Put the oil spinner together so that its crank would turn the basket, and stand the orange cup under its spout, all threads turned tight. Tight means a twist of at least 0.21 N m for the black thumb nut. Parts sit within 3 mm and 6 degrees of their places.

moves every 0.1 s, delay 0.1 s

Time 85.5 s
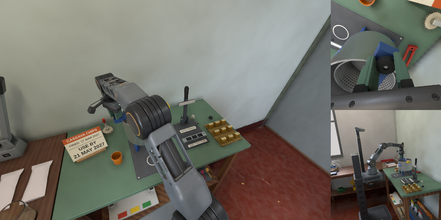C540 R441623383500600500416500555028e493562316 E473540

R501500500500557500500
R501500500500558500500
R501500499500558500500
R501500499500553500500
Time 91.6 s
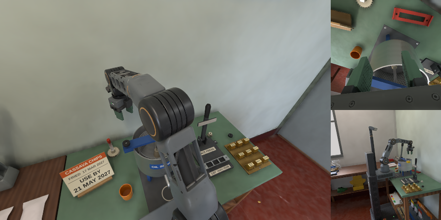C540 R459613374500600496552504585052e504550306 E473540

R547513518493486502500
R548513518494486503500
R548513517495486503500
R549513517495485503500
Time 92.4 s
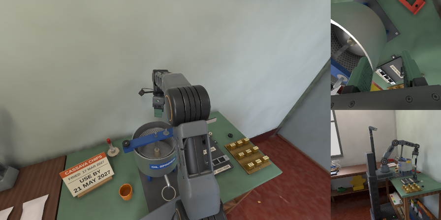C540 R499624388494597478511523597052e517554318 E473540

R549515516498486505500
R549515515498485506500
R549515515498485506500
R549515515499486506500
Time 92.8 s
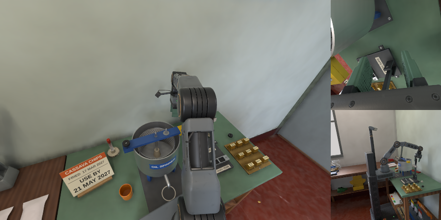C540 R520630394491596473488526596052e525559325 E473540

R549515514500486506500
R549515513501485507500
R549515513502485507500
R549516513502486506500
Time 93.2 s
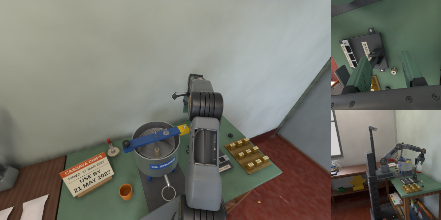C540 R541636400487595471466524591052e534568333 E473540

R550516512503486506500
R550517511504485506500
R550517509506483506500
R550517507507482506500
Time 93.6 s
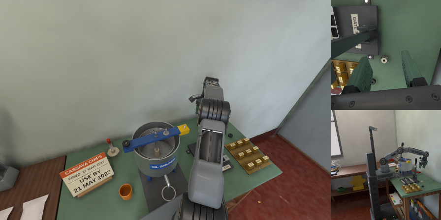C540 R565644405484595473442513580052e548582340 E473540

R550517505508480506500
R548518501509479505500
R544518498509478503500
R540518496509477502500
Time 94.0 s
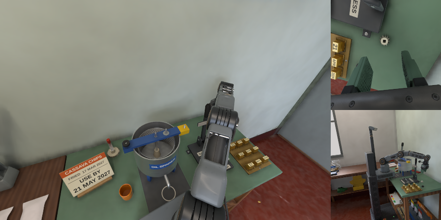C540 R586652406484597480420499560052e558592340 E473540

R536520494509476501500
R534522493508476499500
R532522492508477498500
R530524492508477497500
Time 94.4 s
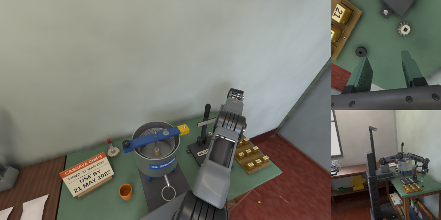C540 R599660403489598486406494533052e563594339 E473540

R529525492508477496500
R527524492508479495500
R524521493507482495500
R518515495505486497500
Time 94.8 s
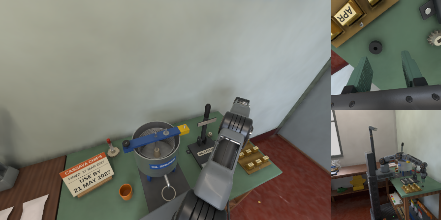C540 R612671399498600496400498498052e568593335 E473540

R511510497504491498500
R505505499502496499500
hold
R500500500
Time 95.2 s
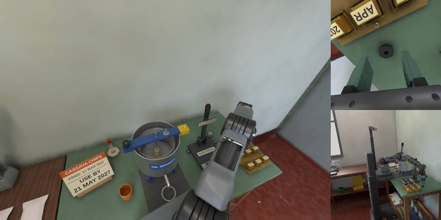C540 R615674399500600500401500489052e569594335 E473540

R500500500
R500501500
R500505501
R499512502
R499520503
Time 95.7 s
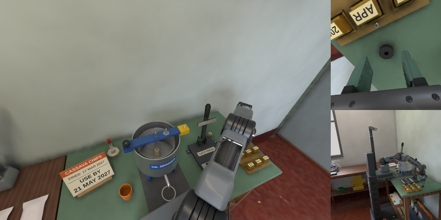C540 R615675399500600500401500489052e570595335 E473540

R500525502
R500522501
R500515500
R500507500
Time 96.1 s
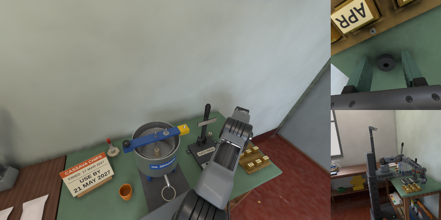C540 R615685399500600499401500489052e570601336 E473540

hold
hold
R500500500500500500460
R500500500500500500460
R500500500500500500460
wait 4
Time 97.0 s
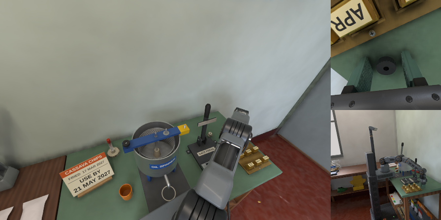C540 R615686400500600500401500489052e570602336 E473540

hold
R500500500500500500460
R500500500500500500467
hold
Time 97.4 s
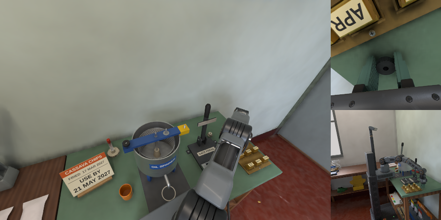C540 R615686400500600500401500489029e570602336 E473540

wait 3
R499495500
R499489500500499500500
R498481499500497500500
R496476496499494500500
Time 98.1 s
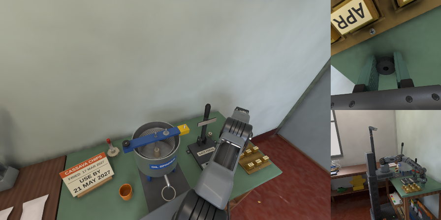C540 R615684400500600500401500489028e570601336 E473540

R489468489499485500500
R482462481499475501500
R477459475500469501500
R474460472500466501500
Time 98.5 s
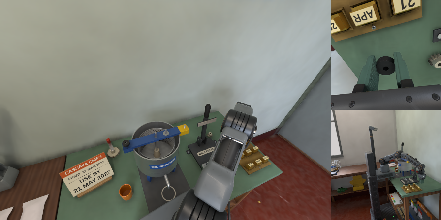C540 R611671395500600499405499468028e567586332 E473540

R471461471500464501500
R469463471500464501500
R468465471500464500500
R466466471500464500500
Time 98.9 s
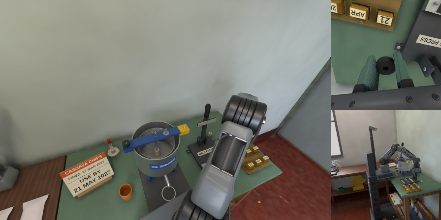C540 R599654383499600500433499425028e558564321 E473540

R463468472499463500500
R460470474499463501500
R458471477500463501500
R457471479500463500500
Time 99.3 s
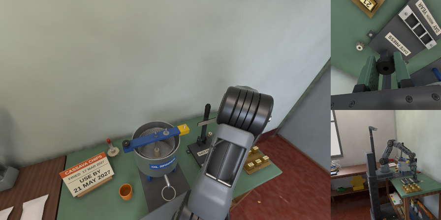C540 R583641372500600499481499402028e547550308 E473540

R455472482500462500500
R453473486499461501500
R452473491499461501500
R451473495500461500500
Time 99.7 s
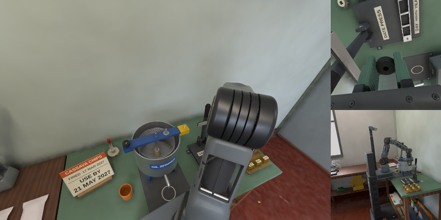C540 R564629364500600499536499407028e536542294 E473540

R449475498500461501500
R449477501499461501500
R451479503499464501500
R455482503500467501500
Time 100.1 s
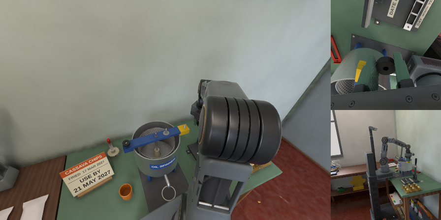C540 R543618363500600499581499441028e529540285 E473540

R466487502500475501500
R478493502500484500500
R489497502500492500500
hold
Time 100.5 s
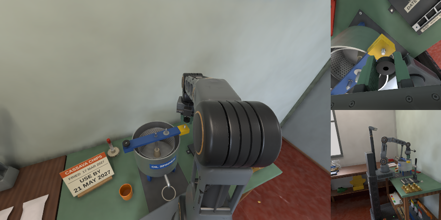C540 R529613364500600499597499474028e527540283 E473540

hold
hold
R500506500
R500512499
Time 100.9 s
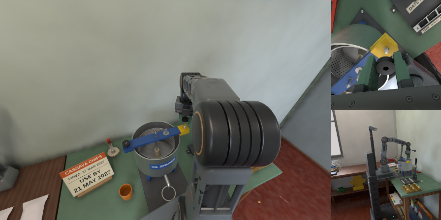C540 R528613364500600499597500477028e527540283 E473540

R500515498501500501500
R500514499
R500508499
R500503500
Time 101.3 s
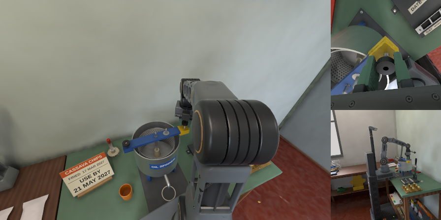C540 R528619363499600500597501476028e527540284 E473540

hold
hold
R500502500
R500504500499500499500
R500506500
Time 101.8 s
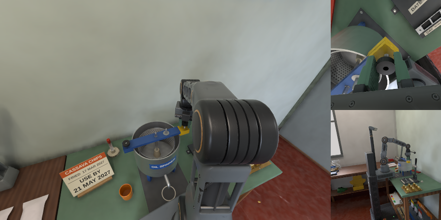C540 R528619363499600500597501477028e527540284 E473540

R500506500500500500500
R500507499
R500507499
hold
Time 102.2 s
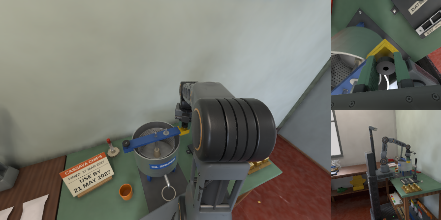C540 R528622363500600499597500476028e527540285 E473540

hold
R500503500500523500500
R500503500500546500500
R500503500500556500500
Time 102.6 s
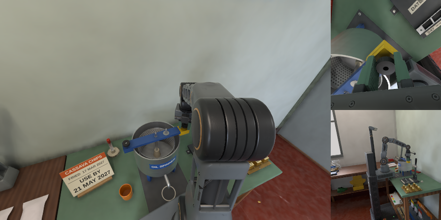C540 R528622363500600500594500465028e527540286 E473540

R500503500500557500500
R500503500500558500500
R500503500500558500500
R500503500500557500500
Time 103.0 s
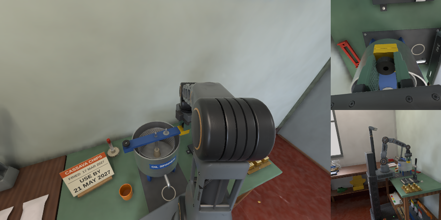C540 R528622363500600500528500404028e527540286 E473540

R500502500500557500500
R500502500500558500500
R500502500500558500500
R500502500500557500500
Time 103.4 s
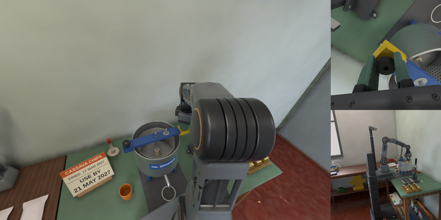C540 R528622363500600500457500410028e527540286 E473540

R500502500500557500500
R500502500500558500500
R500502500500558500500
R500502500500557500500
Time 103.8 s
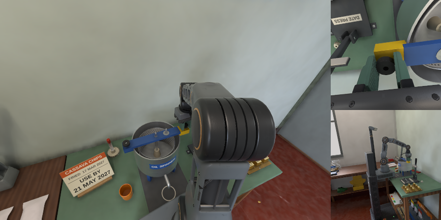C540 R528623363500600500402500482028e527540286 E473540

R500502500500557500500
R500502500500558500500
R500502500500558500500
R500502500500557500500
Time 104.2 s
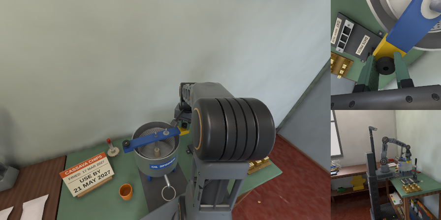C540 R528623363500600500414500552028e527540286 E473540

R500502500500557500500
R500502500500558500500
R500502500500558500500
R500502500500557500500
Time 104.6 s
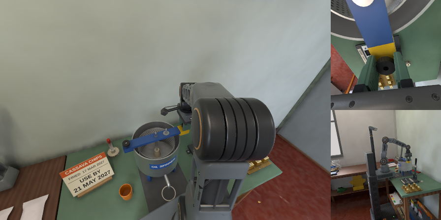C540 R528623363500600499481501598028e527540286 E473540

R500502500500557500500
R500502500500558500500
R500502500500558500500
R500502500500558500500
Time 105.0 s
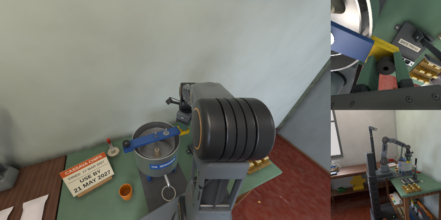C540 R528623363500600499560500580028e527540286 E473540

R500502500500554500500
R500502500500534500500
R500502500500513500500
hold
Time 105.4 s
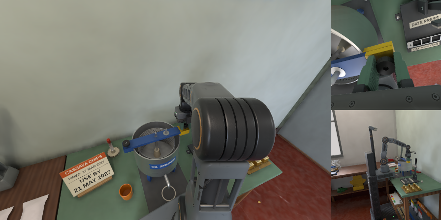C540 R528623363500600499597500523028e527540286 E473540

hold
R500502500500500500511
hold
hold
hold
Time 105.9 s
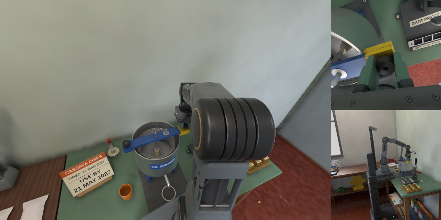C540 R528623363500600499598500521030e527540286 E473540

hold
hold
R500499500500477500500
R500499500500454500500
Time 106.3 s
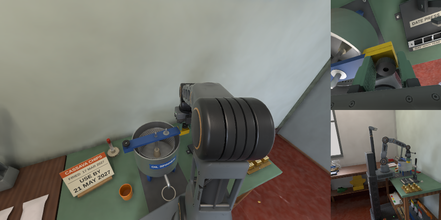C540 R528623363500600499597500524039e527540286 E473540

R500500500500444500500
R500500500500443500500
R500500500500443500500
R500500500500443500500
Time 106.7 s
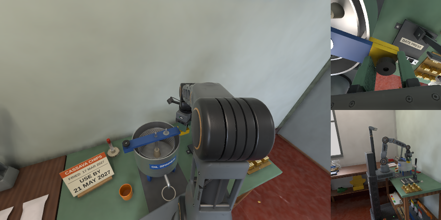C540 R528623363500600499549500587039e527540286 E473540

R500500500500443500500
R500500500500443500500
R500500500500443500500
R500500500500443500500
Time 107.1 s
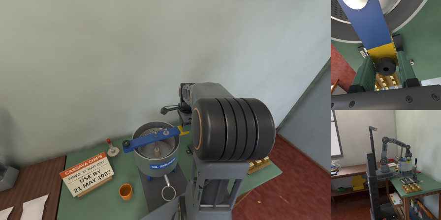C540 R528623363500600500468500595039e527540286 E473540

R500500500499443500500
R500500500499443500500
R500500500500443500500
R500500500500443501500
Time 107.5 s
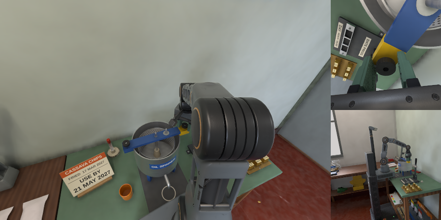C540 R528623363500600499408501540039e527540286 E473540

R500500500500443500500
R500500500500444500500
R500500500500444500500
R500500500500443500500
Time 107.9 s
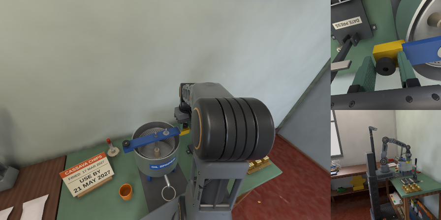C540 R528623363500600499409500459039e527540286 E473540

R500500500500443500500
R500500500500443500500
R500500500500443500500
R500500500500443500500
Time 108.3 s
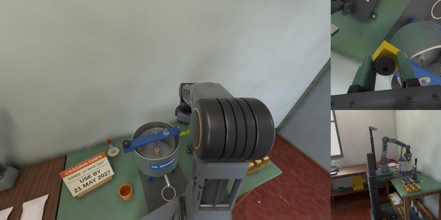C540 R528623363500600499469499405039e527540286 E473540

R500500500500443500500
R500500500500443501500
R500500500500443501500
R500500500500443500500
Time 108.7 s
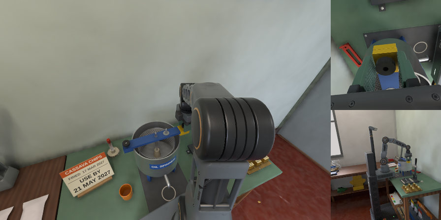C540 R528623363500600499550499414039e527540286 E473540

R500500500500443500500
R500500500500447500500
R500500500500467500500
R500500500500487500500
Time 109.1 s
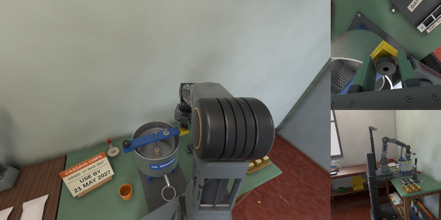C540 R528623363500600499596500474039e527540286 E473540

hold
R500500500500501500461
hold
hold
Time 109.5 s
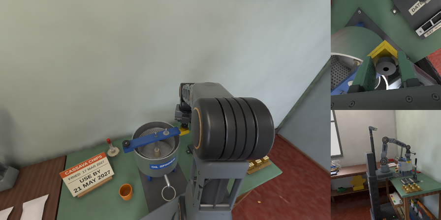C540 R528623363500600499598500478039e527540286 E473540

hold
hold
hold
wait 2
R500500500500523500500
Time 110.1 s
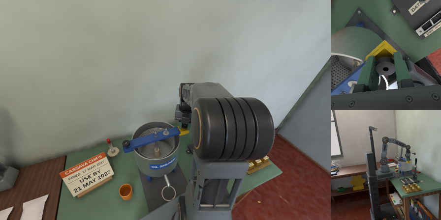C540 R528623363500600499598500478029e527540286 E473540

R500500500500546500500
R500500500500556500500
R500500500500556500500
R500500500500557500500
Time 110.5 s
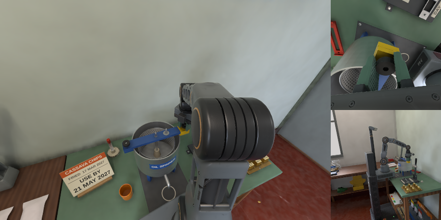C540 R528623363500600499573499431029e527540286 E473540

R500500500500557500500
R500500500500557500500
R500500500500557499500
R500500500500557499500
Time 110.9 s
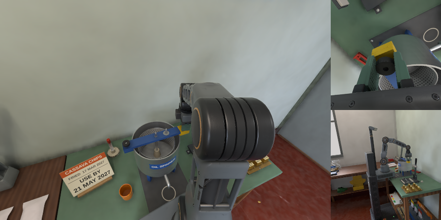C540 R528623363500600499498499400029e527540286 E473540

R500500500500557500500
R500500499500557500500
R500500499500557500500
R500499499500557500500
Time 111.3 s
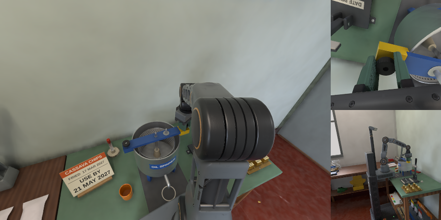C540 R528623363500600499424500435029e527540286 E473540

R500499499500557500500
R500499499500557500500
R500499499500557500500
R500499499500557500500
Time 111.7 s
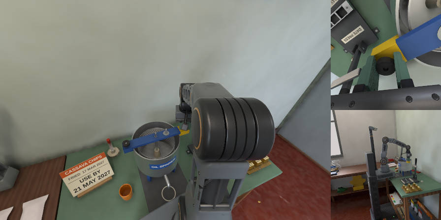C540 R528623363500600500401500513029e527540286 E473540

R499499499500557500500
R499499499500557500500
R499499499499557500500
R499499499499557500500
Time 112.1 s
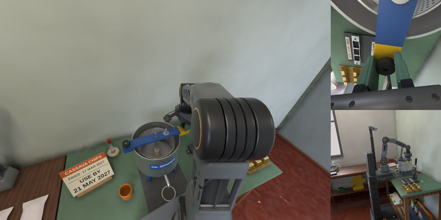C540 R528623363500600500443500582029e527540286 E473540

R499499499500557500500
R499499500500557500500
R499499500500557500500
R499499500500557500500
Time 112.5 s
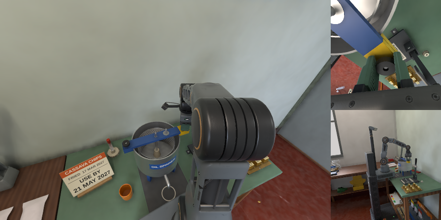C540 R528623363500600500523500597029e527540286 E473540

R499499500499557500500
R499499500499557500500
R499499500500553500500
R499499500500533500500
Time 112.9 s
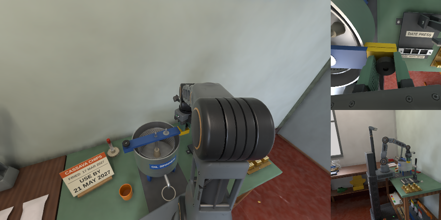C540 R528623363500600499588500548029e527540286 E473540

R499499500500512500500
hold
hold
R499499500500500500511
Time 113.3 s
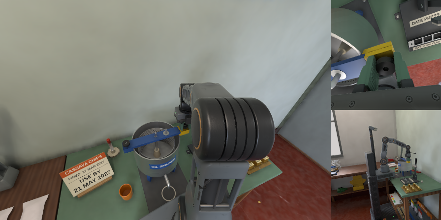C540 R528623363500600499598500520029e527540286 E473540

hold
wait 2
R500499500
hold
hold
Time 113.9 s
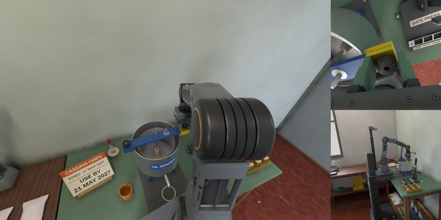C540 R528623363500600499598500520040e527540286 E473540

hold
R500500500500477501500
R500500500500453501500
R500500500500444500500
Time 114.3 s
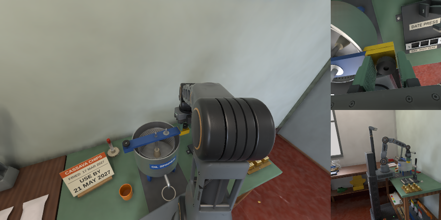C540 R528623363500600499591501542040e527540286 E473540

R500500500500443500500
R500500500500443500500
R500500500500443500500
R500500500500443500500
